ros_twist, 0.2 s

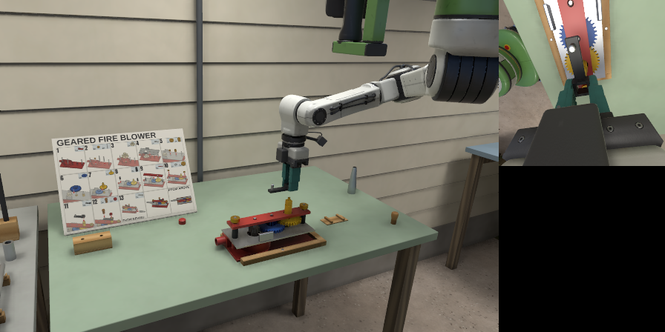R 707 131 181, -1 1 -100, 100 0 -1, 24. Base. Camera -178 723 609, 84 -43 -33, -45 -89 4

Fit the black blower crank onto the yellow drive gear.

twist: {linear: {x: 0.001, y: 0.000, z: -0.027}, angular: {x: 0.00, y: 0.00, z: 0.00}}
gripper: {position: 0.013}
cmd_vel: {linear: {x: 0.000, y: 0.000}, angular: {z: 0.00}}
